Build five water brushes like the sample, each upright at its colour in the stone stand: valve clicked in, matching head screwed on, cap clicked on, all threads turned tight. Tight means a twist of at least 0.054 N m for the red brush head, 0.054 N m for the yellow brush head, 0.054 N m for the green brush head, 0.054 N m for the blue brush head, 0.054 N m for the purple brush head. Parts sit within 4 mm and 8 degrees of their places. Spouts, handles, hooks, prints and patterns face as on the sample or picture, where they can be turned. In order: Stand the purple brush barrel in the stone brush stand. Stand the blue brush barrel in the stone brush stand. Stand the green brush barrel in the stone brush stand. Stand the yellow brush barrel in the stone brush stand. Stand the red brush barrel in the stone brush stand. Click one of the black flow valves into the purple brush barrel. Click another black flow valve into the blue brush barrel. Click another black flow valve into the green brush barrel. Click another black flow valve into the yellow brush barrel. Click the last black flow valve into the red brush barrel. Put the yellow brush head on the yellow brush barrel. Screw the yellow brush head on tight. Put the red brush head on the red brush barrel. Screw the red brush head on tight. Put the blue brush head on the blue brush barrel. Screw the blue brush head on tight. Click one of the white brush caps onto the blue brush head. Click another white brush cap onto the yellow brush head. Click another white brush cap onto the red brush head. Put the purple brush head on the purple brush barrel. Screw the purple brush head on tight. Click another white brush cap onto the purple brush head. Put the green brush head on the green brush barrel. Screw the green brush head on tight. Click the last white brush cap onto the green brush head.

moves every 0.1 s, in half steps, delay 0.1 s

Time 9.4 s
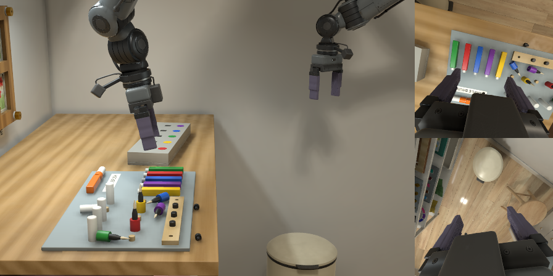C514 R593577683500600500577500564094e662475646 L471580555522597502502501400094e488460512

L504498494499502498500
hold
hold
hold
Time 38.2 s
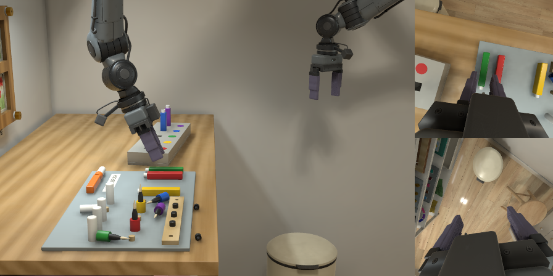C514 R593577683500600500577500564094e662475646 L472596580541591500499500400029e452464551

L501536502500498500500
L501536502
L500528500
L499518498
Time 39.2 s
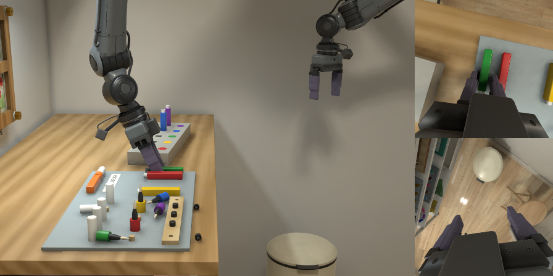C514 R593577683500600500577500564094e662475646 L472605580541591500500500400029e455470555

hold
hold
hold
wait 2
L500484500
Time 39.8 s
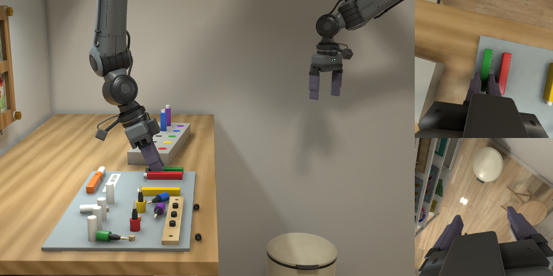C514 R593577683500600500577500564094e662475646 L473605580541591500500500400016e455471555

L499470503501500502500
L495466507500500513500
L495468516499502525500
L496468531500504531500
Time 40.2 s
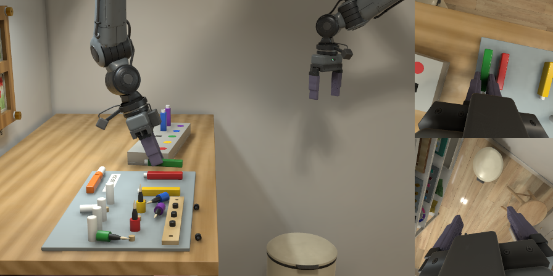C514 R593577683500600500577500564094e662475646 L472599581534594500500500400016e453466551

L495468543502504535500
L492470551500502536500
L493472553500502536500
L493474560502502535500
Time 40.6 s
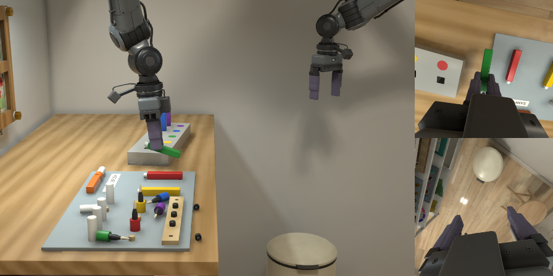C514 R593577683500600500577500564094e662475646 L471593589512599500498500400016e453462547

L493476562502502535500
L495476565501504538500
L495478565501504538500
L495480565502502535500e499530550
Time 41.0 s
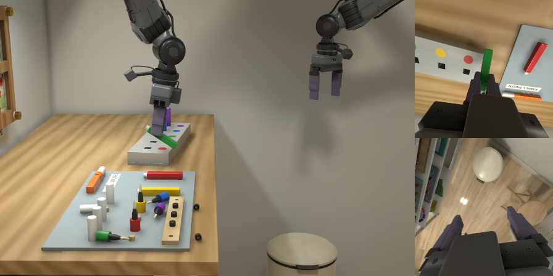C514 R593577683500600500577500564094e662475646 L469586605481598501495500400016e452465552

L493480566502502535500
L493480569501504538500
L494482568501504538500
L496484567503504537500
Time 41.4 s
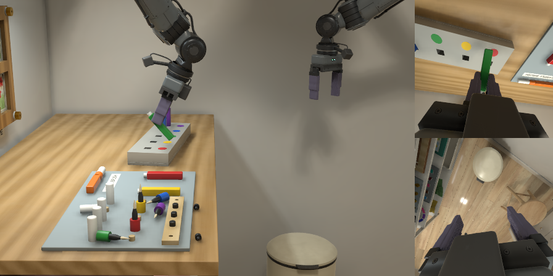C514 R593577683500600500577500564094e662475646 L468582620455589503493500400016e453472563

L495486565503502537500
L495488565503502537500
L498492562504504534500
L496496558504504534500
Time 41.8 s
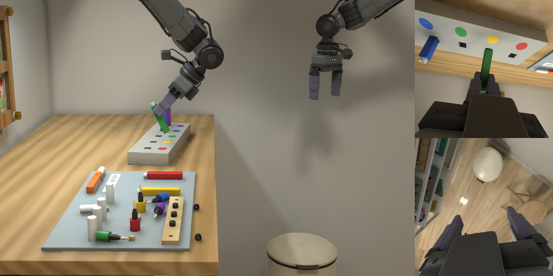C514 R593577683500600500577500564094e662475646 L467579633435576506491500400016e456479580

L494498555503502537500
L498504548502502535500
L500510540504502534500
L498516528504502529500
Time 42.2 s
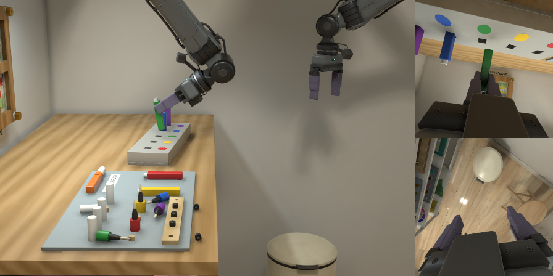C514 R593577683500600500577500564094e662475646 L466580646416553510489500401016e464485598

L499518516502502521500
L500512504501502511500
hold
hold
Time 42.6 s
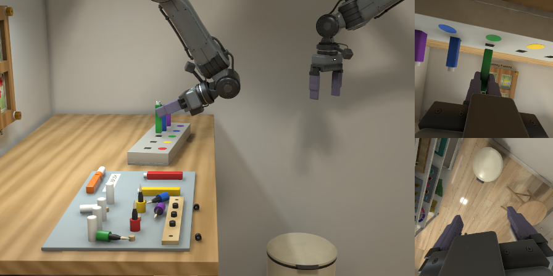C514 R593577683500600500577500564094e662475646 L466582649409541512487500401016e473490607

hold
L500506500
L498512501
L500516500
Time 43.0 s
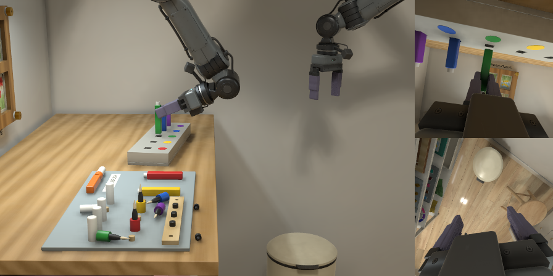C514 R593577683500600500577500564094e662475646 L466583649409541512487500401016e473490607

L502518499
L502526499
L501532502
L501528502
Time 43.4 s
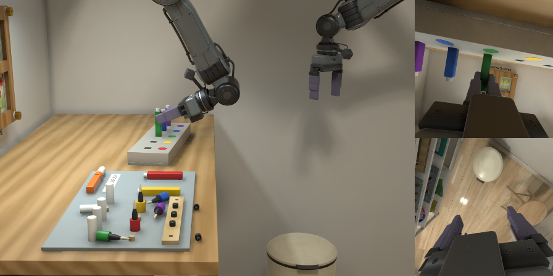C514 R593577683500600500577500564094e662475646 L466588649409541512487500401016e476492608

L500520500
hold
L500502500
hold
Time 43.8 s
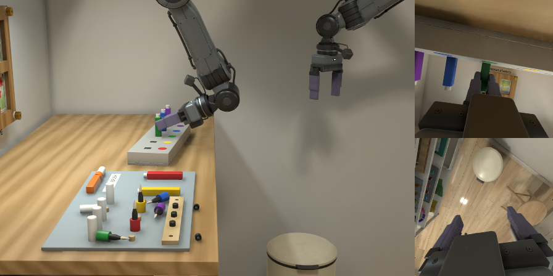C514 R593577683500600500577500564094e662475646 L466592649410541512487500401016e480493609

hold
L500500500500500500513
hold
hold
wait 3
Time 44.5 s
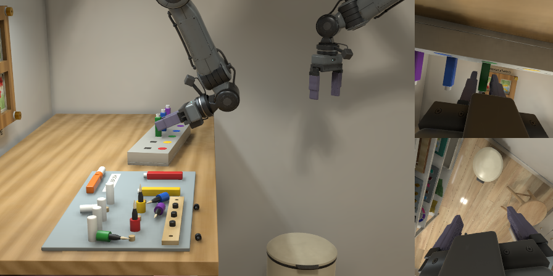C514 R593577683500600500577500564094e662475646 L466592649409541512487500401029e480493609

hold
hold
hold
Le498502492
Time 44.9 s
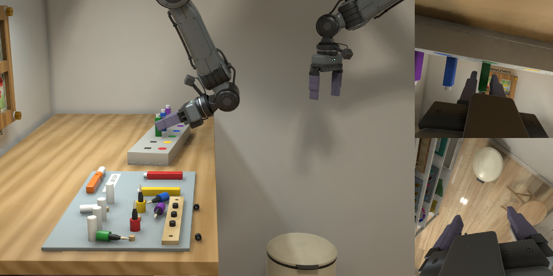C514 R593577683500600500577500564094e662475646 L466592649409541512487500401029e480493609

L500498500
L501478497
L500456500
L496444502
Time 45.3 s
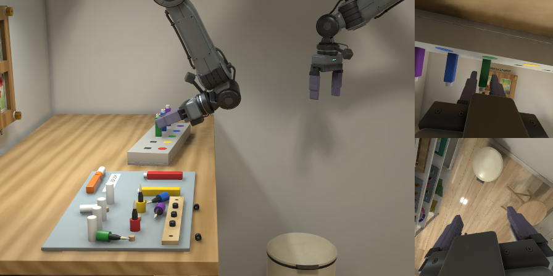C514 R594577683500600500577500564094e662475646 L466588649410541512487500401029e478493608

L498448496499500498500
L500460487498500487500
L502472474498498474500
L500482455497496468500
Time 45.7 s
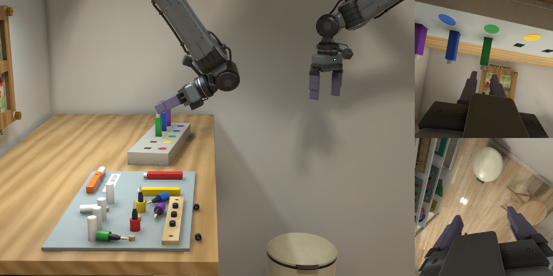C514 R593577683500600500577500564094e662475646 L466578647413548511487500401029e468486604

L501490441496498466500
L502496429495498464500
L503500422495498464500
L504504415497498463500
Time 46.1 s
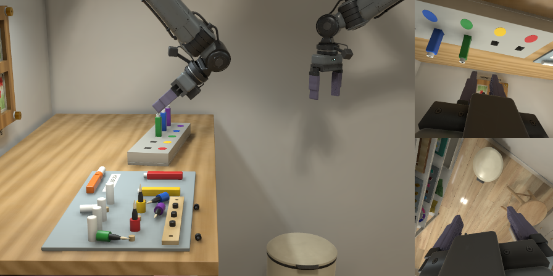C514 R593577683500600500577500564094e662475646 L467576633428569508489500401029e456479587

L502506411497496463500
L503510409496496466500e496462383
L504512408498498465500e505460387
L504512406497498463500e505452401
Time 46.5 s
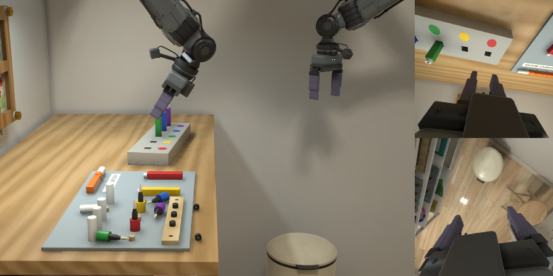C514 R593577683500600500577500564094e662475646 L468578614450586504492500400029e453471562

L501512405497498463500e506448416
L503514404498498465500
L507516404498498465500
L507518404497498463500
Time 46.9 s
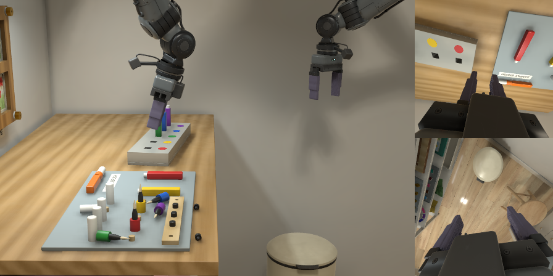C514 R593577683500600500577500564094e662475646 L468581593474597502493500400029e454460543

L504518406497496463500
L504518406497496463500
L504518408499498462500
L506520411499498462500
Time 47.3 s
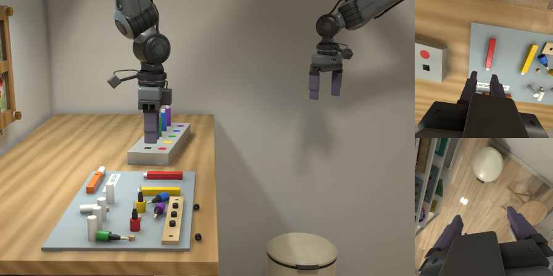C514 R593577683500600500577500564094e662475646 L469585572502600500495500400029e456451533

L506520416500498464500
L506522423500498464500
L505524426497498463500
L507524436497498463500
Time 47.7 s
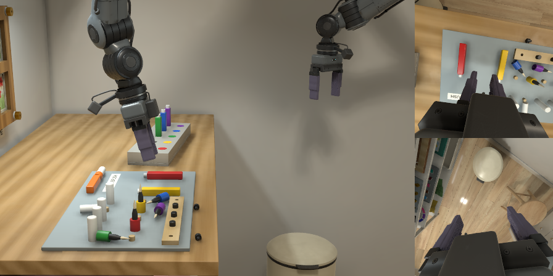C514 R593577683500600500577500564094e662475646 L470589553529596499497500400029e457450532

L508524446500498464500
L507522465501498470500
L504518482500498478500
L502510495
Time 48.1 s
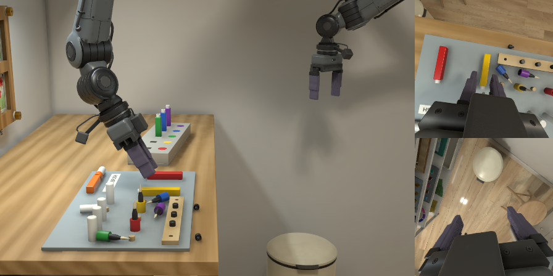C514 R593577683500600500577500564094e662475646 L472594543552586500498500400029e456459539

hold
L499500498
hold
L500504500
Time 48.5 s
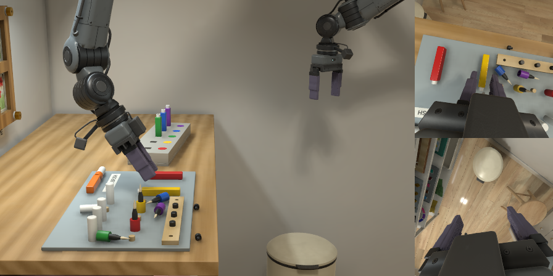C514 R593577683500600500577500564094e662475646 L472595543554584499499500400029e456463542

L502522499
L504540498499498498500
L503538501
L500526500
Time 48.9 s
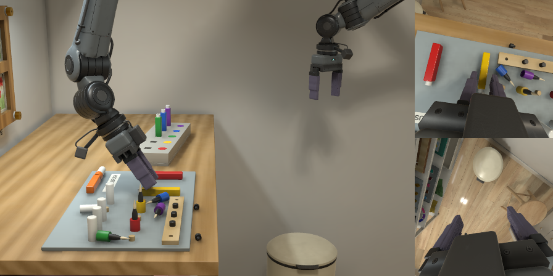C514 R593577683500600500577500564094e662475646 L472600542554584500499500400029e458467545

L499516498
L499510498
L498506501
L500502500
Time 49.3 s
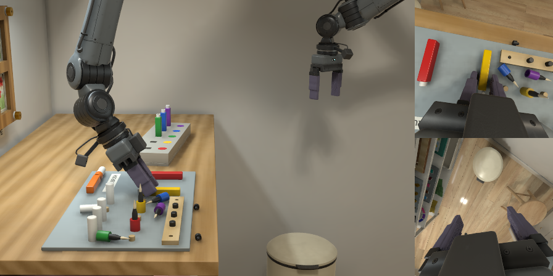C514 R593577683500600500577500564094e662475646 L472604542555584500500500400029e459472548

hold
L500500500500500500482
hold
hold
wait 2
